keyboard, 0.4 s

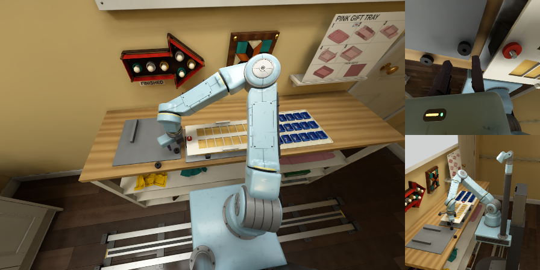R -116 546 354, 1 100 0, 82 -1 57, 40. Base. Camera 614, 0 80 60, 100 0 0

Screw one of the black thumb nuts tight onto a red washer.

> a1 f13 w1
